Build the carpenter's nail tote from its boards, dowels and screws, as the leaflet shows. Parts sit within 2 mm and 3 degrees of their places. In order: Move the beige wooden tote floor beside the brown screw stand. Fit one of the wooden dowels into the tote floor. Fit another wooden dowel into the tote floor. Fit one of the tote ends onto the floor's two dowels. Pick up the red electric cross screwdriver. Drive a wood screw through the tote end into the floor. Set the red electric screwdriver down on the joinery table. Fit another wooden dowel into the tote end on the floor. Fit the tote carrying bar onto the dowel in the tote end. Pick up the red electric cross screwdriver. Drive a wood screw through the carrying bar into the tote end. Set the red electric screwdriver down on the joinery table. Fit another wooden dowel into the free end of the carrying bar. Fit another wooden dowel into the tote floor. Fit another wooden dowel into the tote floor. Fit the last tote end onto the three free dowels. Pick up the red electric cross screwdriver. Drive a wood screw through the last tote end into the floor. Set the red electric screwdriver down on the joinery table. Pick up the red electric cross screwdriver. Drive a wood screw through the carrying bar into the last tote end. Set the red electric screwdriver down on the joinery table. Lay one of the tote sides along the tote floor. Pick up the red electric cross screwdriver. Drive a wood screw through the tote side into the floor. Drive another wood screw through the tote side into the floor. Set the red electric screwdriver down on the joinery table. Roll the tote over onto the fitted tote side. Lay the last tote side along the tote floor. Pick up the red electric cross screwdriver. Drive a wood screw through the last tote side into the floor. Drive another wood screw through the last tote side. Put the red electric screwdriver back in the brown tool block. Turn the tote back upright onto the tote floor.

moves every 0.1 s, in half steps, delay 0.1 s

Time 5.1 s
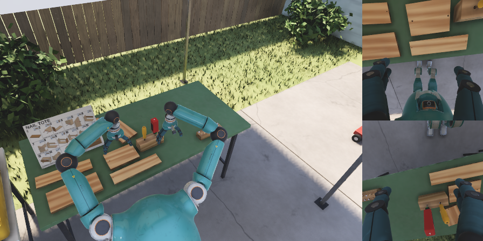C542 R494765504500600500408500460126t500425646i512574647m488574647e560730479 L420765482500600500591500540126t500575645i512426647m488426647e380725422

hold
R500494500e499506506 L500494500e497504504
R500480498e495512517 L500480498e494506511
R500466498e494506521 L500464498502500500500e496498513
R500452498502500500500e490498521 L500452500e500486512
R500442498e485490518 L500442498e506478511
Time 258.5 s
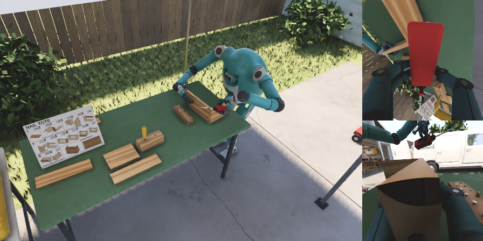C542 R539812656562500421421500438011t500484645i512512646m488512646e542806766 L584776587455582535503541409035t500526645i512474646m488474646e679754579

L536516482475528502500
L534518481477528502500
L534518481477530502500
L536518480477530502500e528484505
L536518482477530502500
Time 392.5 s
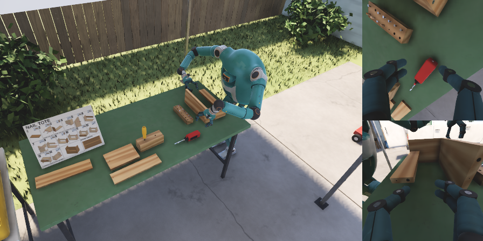C542 R543815702553527420417500445050t500466645i512532646m488533647e547780812 L550803579465592518579539453065t500542646i512460647m488459647e638775581

L462516475473524489500
L460518475475524490500
L460520473473524489500
L460520475473524489500
L462520475473524489500
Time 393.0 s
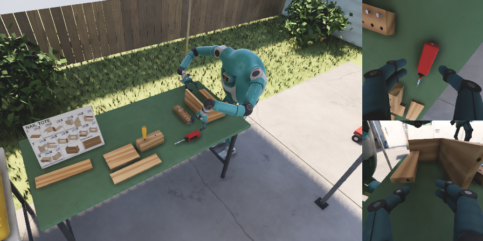C542 R543815702553527420417500445050t500466645i512532646m488533647e547780812 L540808571477597501568517428065t500542646i512460647m488459647e623769586

L465518478477522490500
L471516481481518493500
L484510489487510496500
hold
R500500500
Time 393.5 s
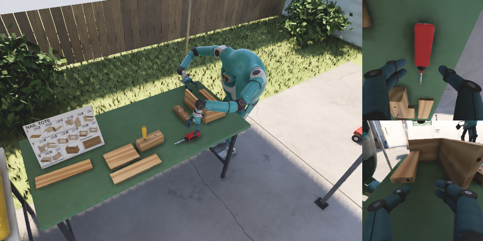C542 R543815702553527420417500445050t500466645i512532646m488533647e547780812 L533812566484598488556500417065t500542646i512460647m488459647e614766590

hold
L500502500
L496516497
L496530497
L496540497
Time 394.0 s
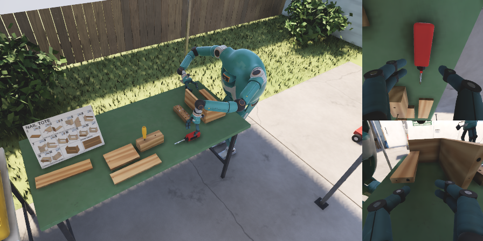C542 R543815702553527419417500445050t500466645i512532646m488533647e547780812 L533814566484598488556500417065t500542646i512460647m488459647e614767590

L496544497
L498544500
L500540500
L500534500502500500500
L500530500
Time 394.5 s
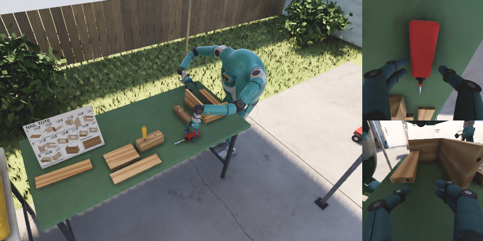C542 R543815702553527419417500445050t500466645i512532646m488533647e547780812 L532825566484598488556500417065t500542646i512460647m488459647e614772592

L498516500500500500500
hold
L500500500
hold
Lt500496500i500504500m500504500
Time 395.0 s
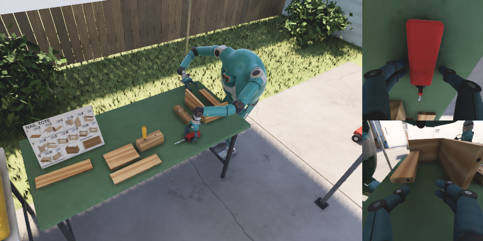C542 R543815702553527419417500445050t500466645i512532646m488533647e547780812 L532828566484598489556500417065t500542646i512460647m488459647e613773593

Lt500488500i500512500m500512500
Lt500488500i500512500
Lt500488500i500512500m500512500
Lt500487500i500513500m500513500
Lt500496499i500503499m500503499
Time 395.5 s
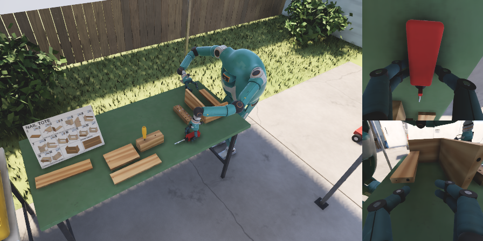C542 R543815702553527419417500445050t500466645i512532646m488533647e547780812 L532828566484598489556500417040t500529646i512471647m488471647e613773593

Lt500485494i500512496m500512496
Lt500470485i500523490m500524490
Lt500461479i500531487m500531487
hold
Lt500461479i500532487m500533487
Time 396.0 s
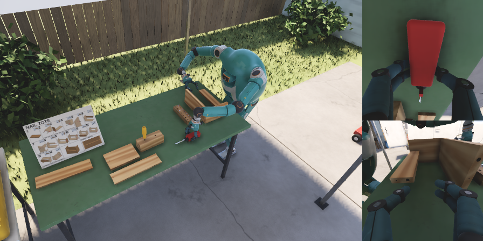C542 R543815702553527419417500445050t500466645i512532646m488533647e547780812 L532829565484598489556500417035t500526645i512474646m488473646e613773593

hold
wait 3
L500494502
hold
hold
R500500500
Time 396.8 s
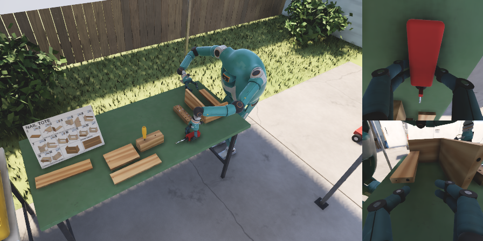C542 R543815702553527419417500445050t500466645i512532646m488533647e547780812 L532828566484598489556500417035t500526644i512474646m488473646e613773593

hold
L500496500
L500480500
L500462500
L500448502
L501444506502498500500
L498444514508494501500
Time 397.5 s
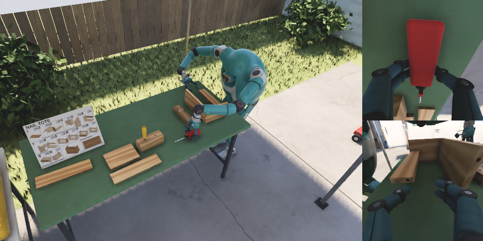C542 R543815702553527419417500445050t500466645i512532646m488533647e547780812 L532820566483598489557500418035t500526644i512474646m488473646e614769591

L496446522515486505500
L495448532523482506500
L496450538527478507500
L493452541529476509500
L493454541529476509500
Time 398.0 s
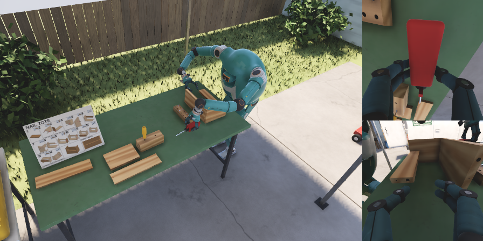C542 R543815702553527419417500445050t500466645i512532646m488533647e547780812 L531806574479598504568518429035t500526644i512474646m488473646e613766591

L493454541527478509500
L495454542527478509500
L495458542530478505500
L493462539530480501500
L491464539532480501500
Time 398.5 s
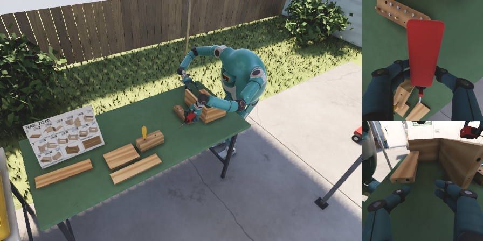C542 R543815702553527419417500445050t500466645i512532646m488533647e547780812 L528795586469592523579539452035t500526644i512474646m488473646e614767590

L493466539532480501500
L495468540531480499500
L493468541531480499500e504508503
L493470541532480501500
L495472542533480499500
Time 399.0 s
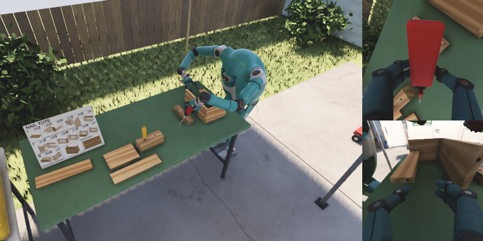C542 R543815702553527419417500445050t500466645i512532646m488533647e547780812 L526786597462582542585549481035t500526644i512474646m488473646e614769591

L493476541533482498500
L493478539533486496500
L493480539534486494500
L493482539534486492500
L493484541534486492500
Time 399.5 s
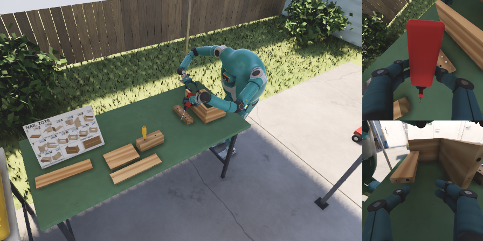C542 R543815702553527419417500445050t500466645i512532646m488533647e547780812 L524779608456568559587547510035t500526644i512474646m488473646e613774594

L493484541534486494500
L493486541534486494500
L493488541534488492500
L493492541534490490500
L493494541534494490500
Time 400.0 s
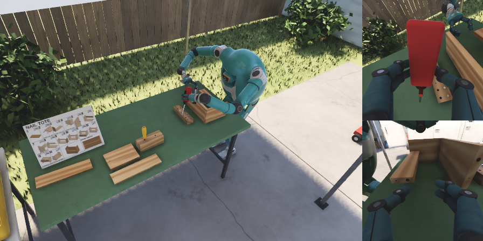C542 R543815702553527420417500445050t500466645i512532646m488533647e547780812 L522776620453550572588534534035t500526644i512474646m488473646e612782599

L493496541535494488500
L493498541535494488500
L493498541535494488500
L493500541535494488500
L494506537530496489500
